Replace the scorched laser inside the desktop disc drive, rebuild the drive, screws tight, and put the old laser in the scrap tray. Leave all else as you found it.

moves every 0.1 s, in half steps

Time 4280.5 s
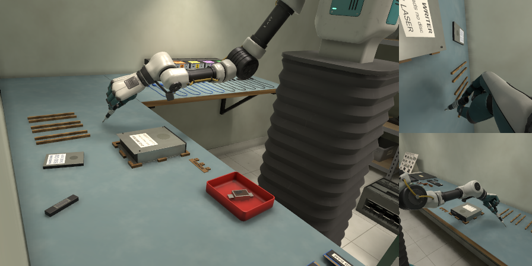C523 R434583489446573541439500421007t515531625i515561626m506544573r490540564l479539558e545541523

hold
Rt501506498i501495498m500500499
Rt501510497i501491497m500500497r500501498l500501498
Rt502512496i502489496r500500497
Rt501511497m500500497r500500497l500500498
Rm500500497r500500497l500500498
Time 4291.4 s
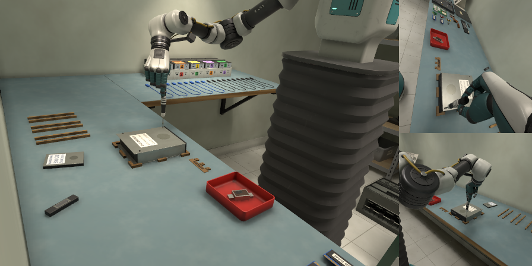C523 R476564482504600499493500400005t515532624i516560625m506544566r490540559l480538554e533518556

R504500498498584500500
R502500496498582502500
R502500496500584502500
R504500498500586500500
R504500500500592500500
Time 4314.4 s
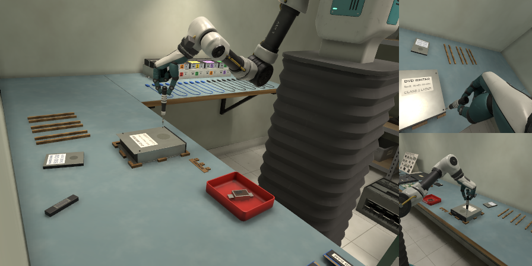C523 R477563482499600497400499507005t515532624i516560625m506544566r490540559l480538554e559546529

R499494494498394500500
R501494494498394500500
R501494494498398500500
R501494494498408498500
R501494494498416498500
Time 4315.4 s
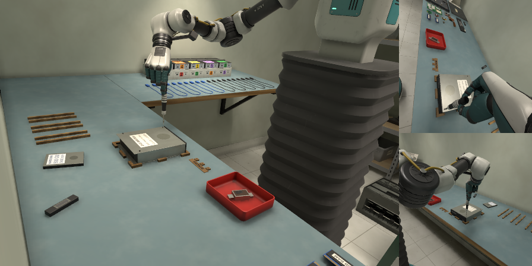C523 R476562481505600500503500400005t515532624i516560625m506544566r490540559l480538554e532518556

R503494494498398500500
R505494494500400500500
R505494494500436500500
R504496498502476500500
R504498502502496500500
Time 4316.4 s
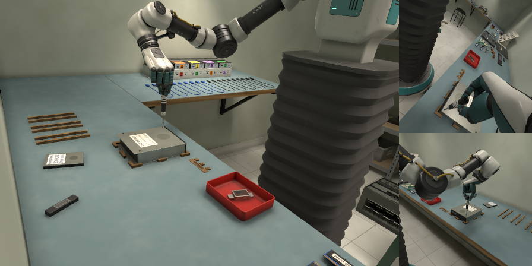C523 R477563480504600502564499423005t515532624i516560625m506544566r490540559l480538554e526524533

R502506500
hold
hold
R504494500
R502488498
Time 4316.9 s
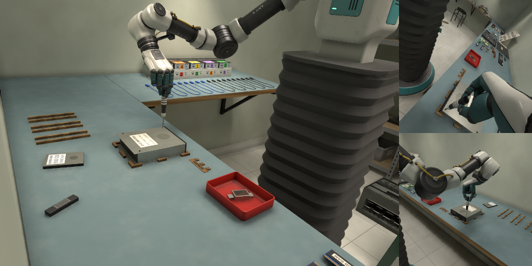C523 R477564480504600503564499423005t515532624i516560625m506544566r490540559l480538554e526524533

R502488496
R501494494
R502502496
R502506498
hold
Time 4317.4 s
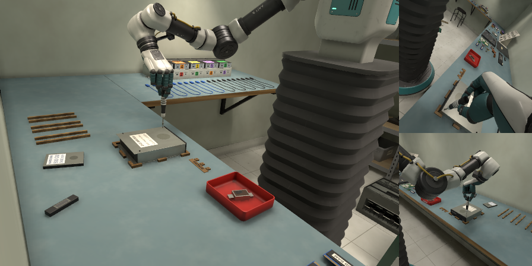C523 R477564480504600503563499423005t515532624i516560625m506544566r490540559l480538554e526525532

R502500498
hold
hold
R502498502500544502500
R502498504500586502500
R503498506500602500500
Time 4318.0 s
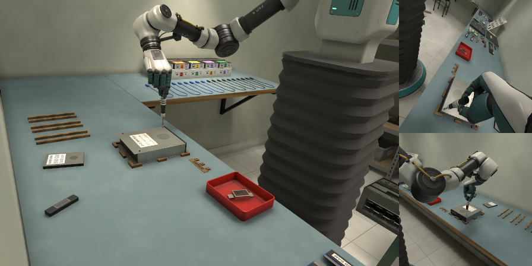C523 R476564480504600502538500408005t515532624i516560625m506544566r490540559l480538554e529523543

R504498504498600500500
R504498502498594500500
R504498498498586500500
R502498496500584502500
R502498498500586502500
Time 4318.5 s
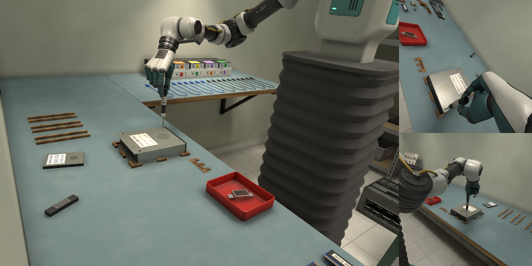C523 R476564481504600498458500409005t515532624i516560625m506544566r490540559l480538554e538518562

R504498498500586502500
R504498500500592502500
R504498500500598500500
R504498498500604500500
R504498498502608500500
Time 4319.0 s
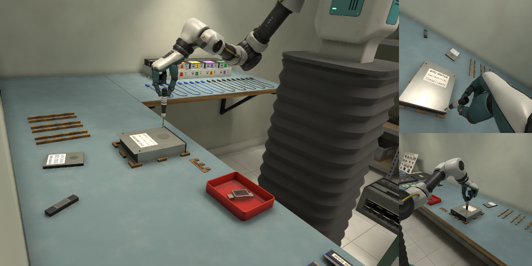C523 R477564482501600495404500472005t515532624i516560625m506544566r490540559l480538554e555539545

R504498496502612500500
R504498496502612500500
R506498497502610500500
R506498497502610500500
R504496496504582500500
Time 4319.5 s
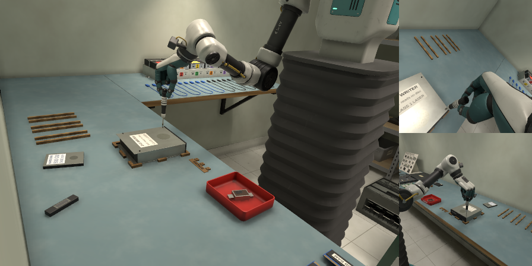C523 R478565481497600496424500565005t515532624i516560625m506544566r490540559l480538554e561548508

R502490498504540500500
R500488500502484500500
R500488502500432500500
R502490504500400500500
R500492502500392500500
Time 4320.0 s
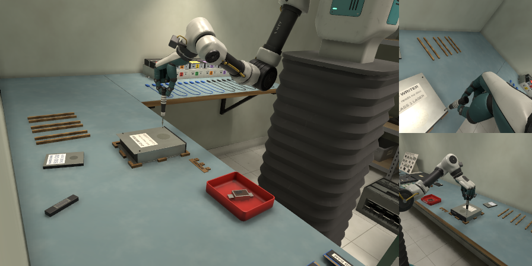C523 R477563481498600497411499545005t515532624i516560625m506544566r490540559l480538554e561548514

R498494498500390500500
R498494496498390500500
R498494496498390500500
R501496494498392500500
R501496494498398498500
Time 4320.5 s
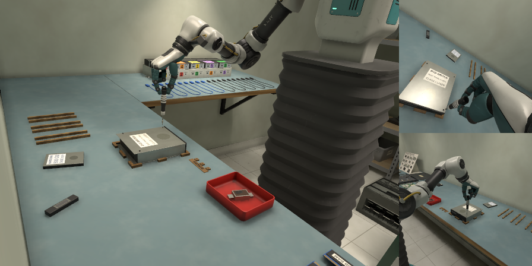C523 R476563481501600497413500450005t515532624i516560625m506544566r490540559l480538554e549533554

R501494494498408498500
R501494494498412498500
R501494494498416500500
R499494494498418500500
R498496496498416498500
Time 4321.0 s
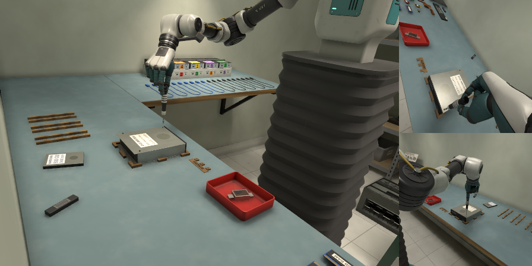C523 R477562481504600499475500403005t515532624i516560625m506544566r490540559l480538554e535516561

R501496494498410498500
R501494492498404500500
R503494492500398500500
R505494494500406500500
R504494496500442500500
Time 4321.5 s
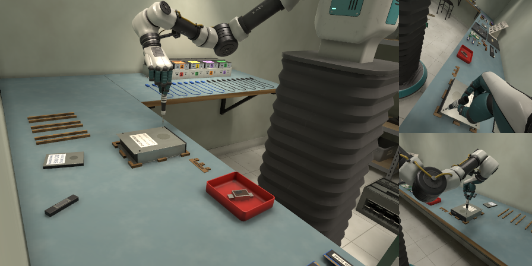C523 R477562480504600502557499418005t515532624i516560625m506544566r490540559l480538554e526523536

hold
hold
hold
hold
R502504502
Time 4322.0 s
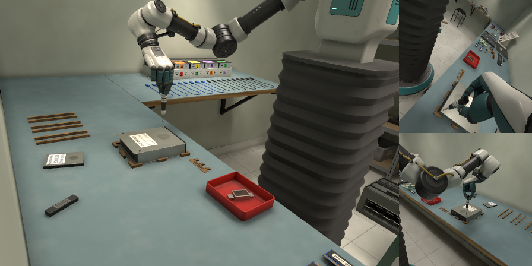C523 R477562480504600502564499423005t515532624i516560625m506544566r490540559l480538554e525524533

R504512504
R504512504500498500500
R502506502
R502500500500500500500
hold
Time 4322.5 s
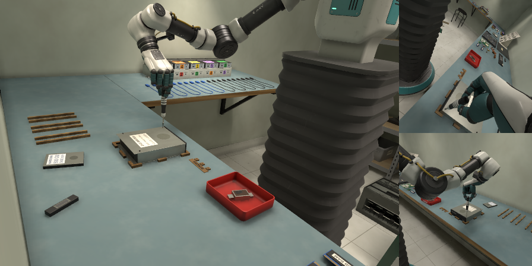C523 R477564481504600502564499423005t515532624i516560625m506544566r490540559l480538554e526524533

hold
hold
R502492498
R502488498
R502488496
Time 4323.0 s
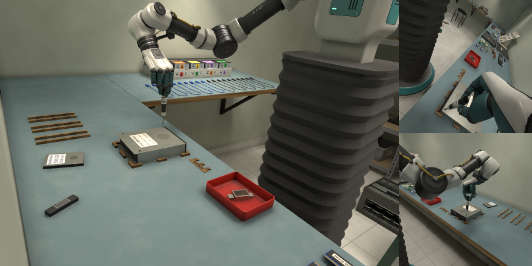C523 R477563480504600502564499423005t515532624i516560625m506544566r490540559l480538554e526524533

R502494496
R502502496
R502506498
R502504498
hold
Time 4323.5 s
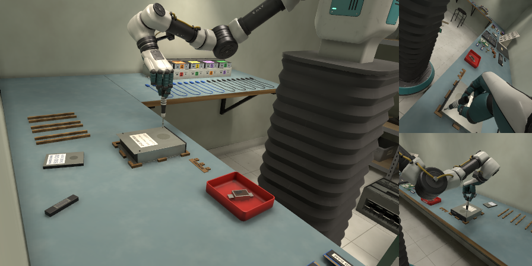C523 R477564480504600502564499423005t515532624i516560625m506544566r490540559l480538554e526524532

hold
R502500500500544500500
R502500502500588500500
R503500508500602500500
R503500506500598502500
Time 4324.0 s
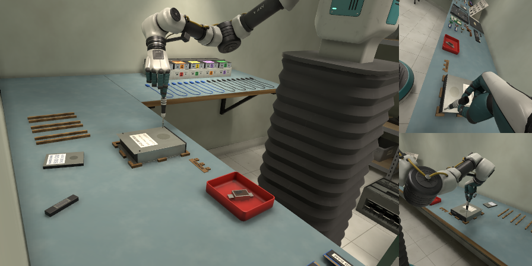C523 R476565481505600500513500401005t515532624i516560625m506544566r490540559l480538554e530521549

R504500502500594502500
R504500498498588500500
R504500496498584500500
R502500496500586500500
R502500498500586502500
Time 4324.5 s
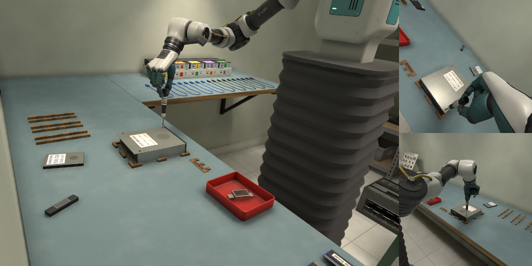C523 R477564481504600497439500421005t515532624i516560625m506544566r490540559l480538554e541520563

R504500500500592502500
R504500500500600502500
R504500498502606500500
R504500498502610500500
R504500496502610500500
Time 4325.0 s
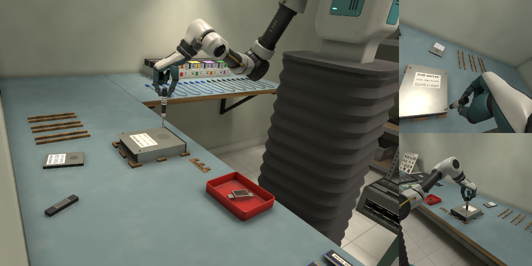C523 R477564482499600495400499501005t515532624i516560625m506544566r490540559l480538554e559544536

R504500496502610500500
R504500496502610498500
R504500496502610498500
R504496496502582500500
R504492496502542500500
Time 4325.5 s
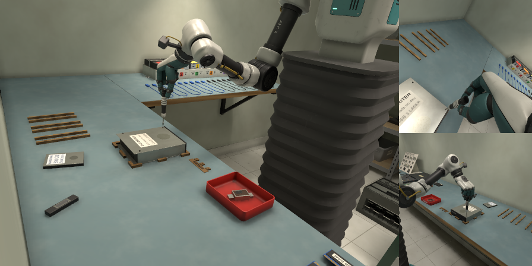C523 R478564481496600497435500576005t515532624i516560625m506544566r490540559l480538554e559547504

R502488500502484500500
R500486502502432500500
R500490504500402500500
R500492502500392500500
R500494500500392500500
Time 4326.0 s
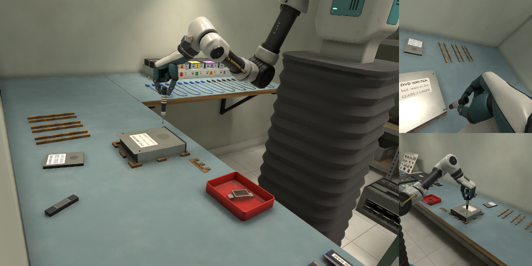C523 R477563482499600497401499516005t515532624i516560625m506544566r490540559l480538554e561548521

R500494498498394500500
R498494496498394500500
R501494494498396500500
R501494494498398500500
R501496494498406498500
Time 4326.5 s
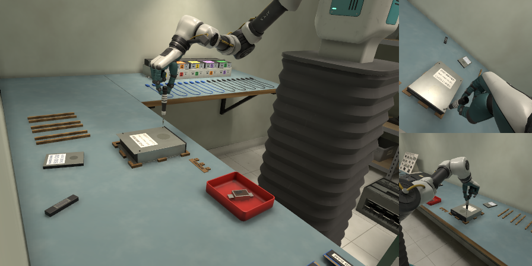C523 R477563481502600498428500430005t515532624i516560625m506544566r490540559l480538554e546527559

R501496494498412498500
R499494494498416498500
R496494496498418500500
R498494496498416500500
R501494494498412498500
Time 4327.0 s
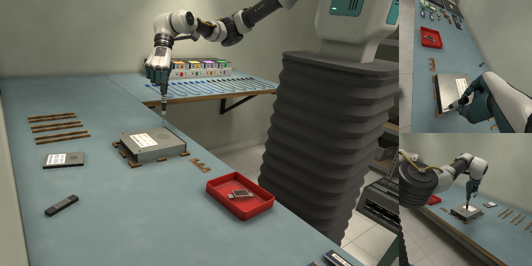C523 R477562481504600500497500400005t515532624i516560625m506544566r490540559l480538554e533516559

R501494494498406498500
R503494494500398500500
R505494494500402500500
R505494494500438500500
hold
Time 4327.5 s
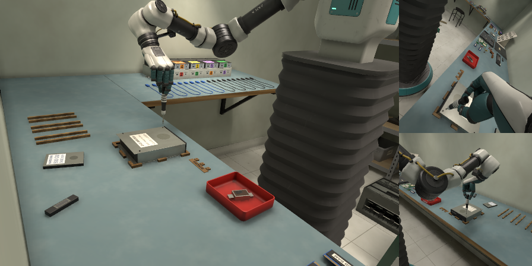C523 R477562479504600502563499423005t515532624i516560625m506544566r490540559l480538554e525524534

R502498502
R502498502502500500500
hold
hold
R502504502500500500500
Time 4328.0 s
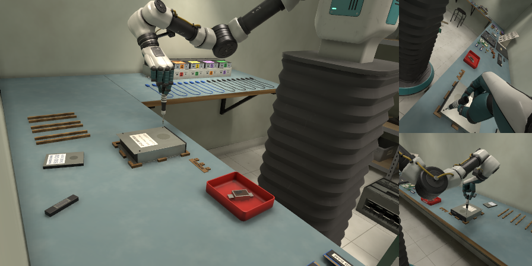C523 R477562480504600502564499423005t515532624i516560625m506544566r490540559l480538554e525524533

R504512504
R504512504
R502506500
hold
hold
hold
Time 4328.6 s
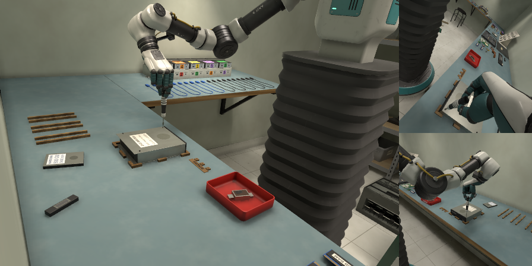C523 R477564480504600502564499423005t515532624i516560625m506544566r490540559l480538554e526524532

R504496500
R502492500
hold
R500494496
R502500496
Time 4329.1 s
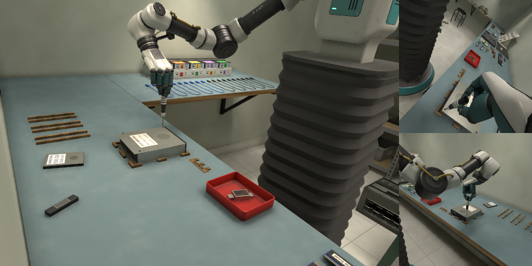C523 R477564480504600502564499423005t515532624i516560625m506544566r490540559l480538554e526524532

R502502498
hold
hold
R502500500500544500500
R502500502500588500500
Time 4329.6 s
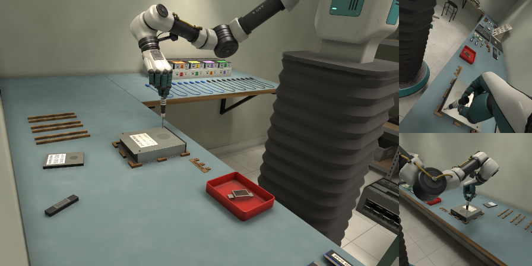C523 R476565480505600502546499411005t515532624i516560625m506544566r490540559l480538554e527524536

R503498506500602500500
R503500506500598500500
R504500502500592500500
R504500498500588502500
R502500496498584502500
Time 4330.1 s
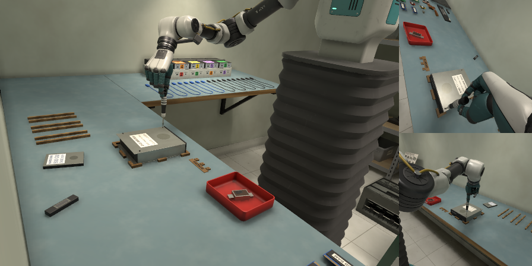C523 R476565481504600498465500406005t515532624i516560625m506544566r490540559l480538554e536517561

R502500498498584502500
R504500498500586500500
R504500500500594500500
R504500500500600502500
R504500500502606502500
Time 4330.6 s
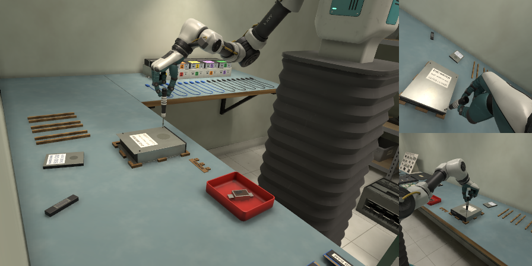C523 R477565482501600494407499463005t515532624i516560625m506544566r490540559l480538554e551534553

R504500498502608500500
R504500496502610498500
R504500496502612498500
R504500496502612500500
R504500496502610500500
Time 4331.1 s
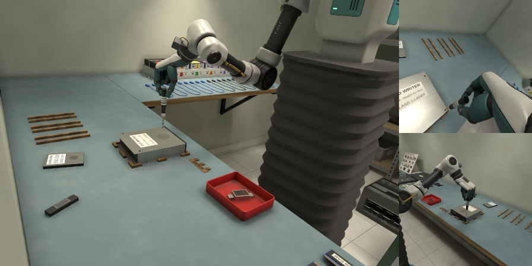C523 R477565482497600496418500557005t515532624i516560625m506544566r490540559l480538554e561548514

R504496496502582500500
R504492496502540500500
R502488500502484500500
R502488502502432500500
R502490502500402500500
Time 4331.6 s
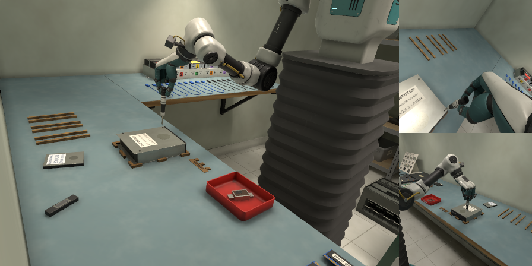C523 R477563481497600497415499553005t515532624i516560625m506544566r490540559l480538554e560548509

R500490502500392500500
R498492500500390500500
R498494498500392500500
R498496496498394500500
R501496494498396500500
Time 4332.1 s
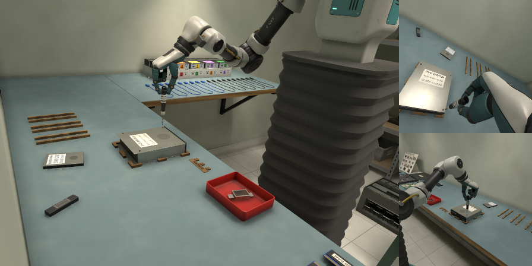C523 R477563482501600497408499461005t515532624i516560625m506544566r490540559l480538554e554539546

R503494492498398498500
R501494492498406498500
R499494494498410498500
R498494496498416500500
R498494496498418500500
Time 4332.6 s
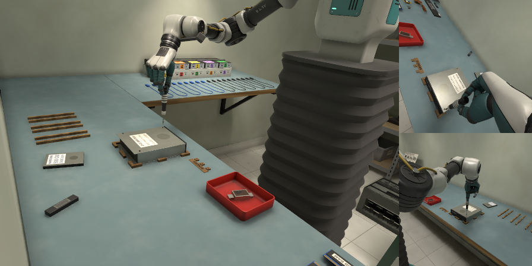C523 R477562481504600499467500406005t515532624i516560625m506544566r490540559l480538554e537516564

R498496496498416498500
R499494494498412498500
R501494494498406500500
R503494494500398500500
R505494494500402500500
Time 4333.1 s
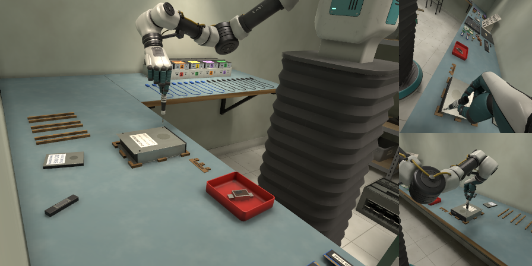C523 R476562480504600501549499413005t515532624i516560625m506544566r490540559l480538554e528522543

R505494494500438498500
hold
hold
hold
hold
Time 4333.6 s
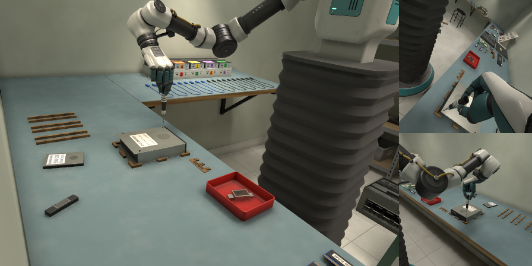C523 R477562480505600502563499423005t515532624i516560625m506544566r490540559l480538554e525524533

R502498498
R502504498
R502512500
R502512500
R502506500500500502500
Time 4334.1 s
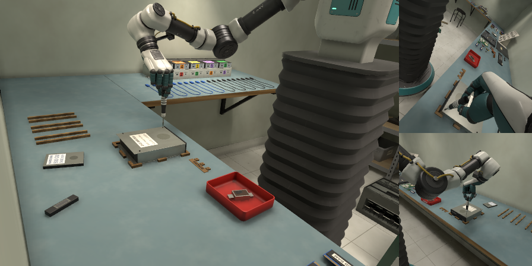C523 R477564480505600503563499423005t515532624i516560625m506544566r490540559l480538554e526524532

R502500500
hold
hold
R500500500500544500500
R500500502500588500500
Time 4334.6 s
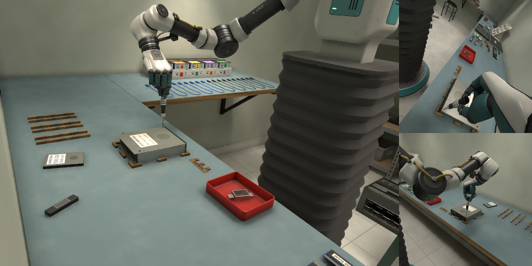C523 R476565480505600502546500411005t515532624i516560625m506544566r490540559l480538554e527524536

R503500506500602500500
R503500506500598500500
R504500502500592500500
R504500498498586502500
R504500496498584502500
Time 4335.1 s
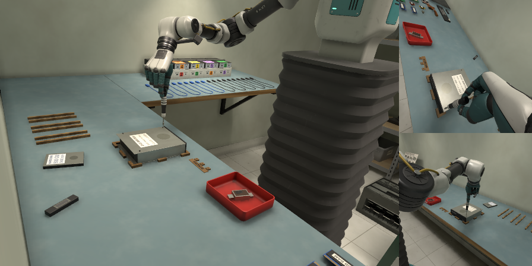C523 R476565481504600498465499406005t515532624i516560625m506544566r490540559l480538554e536517561

R502500498500584500500
R502500498500586500500
R504500500500590502500
R504500500500600502500
R504500500502606500500
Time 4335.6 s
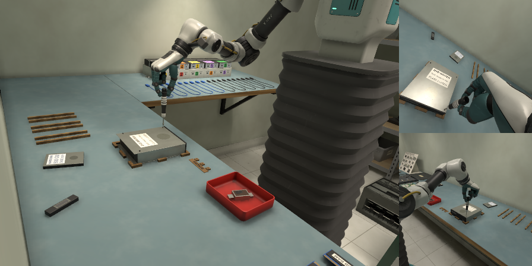C523 R477565482501600494408499462005t515532624i516560625m506544566r490540559l480538554e551533554

R504500498502610500500
R504500496502614500500
R504500496502614500500
R506498497502592500500
R504492496502550500500
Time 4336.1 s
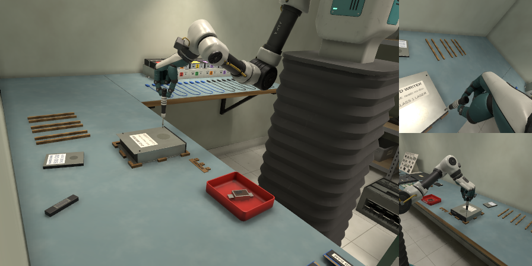C523 R478565482497600496412499548005t515532624i516560625m506544566r490540559l480538554e562548515

R500490500502496500500
R498488502502440500500
R500488502500404500500
R500488500500394500500
R500490498500396500500
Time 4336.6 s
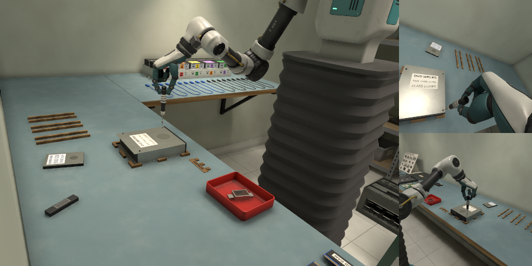C523 R477563482500600496401499486005t515532624i516560625m506544566r490540559l480538554e558544535

R501494494498398500500
R501494492498398498500
R501494492498404498500
R501494494498410500500
R501492494498430500500
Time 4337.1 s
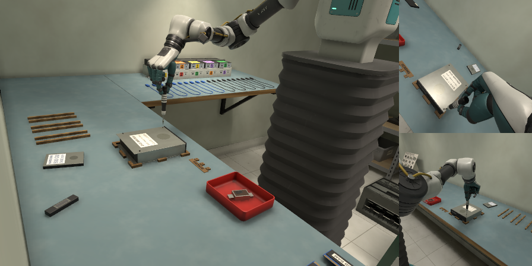C523 R476562482503600498446500416005t515532624i516560625m506544566r490540559l480538554e540519564

R500492496498464500500
hold
R500498498498498500500
R500498498
hold
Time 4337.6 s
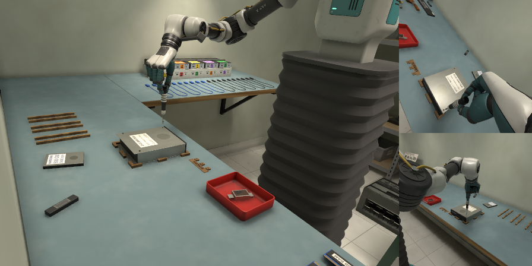C523 R476562481504600497455499411005t515532624i516560625m506544566r490540559l480538554e537514565

R502500498
R502510496
R503514494
R503512494
hold
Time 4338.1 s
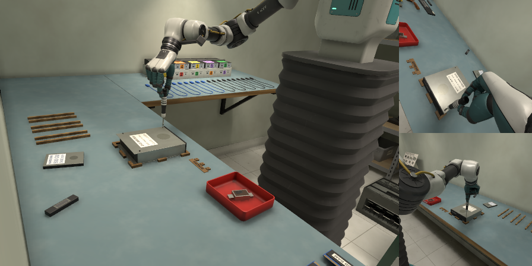C523 R477565481504600497455499411005t515532624i516560625m506544566r490540559l480538554e539518563

R500500498
hold
hold
R502494498
R502488498
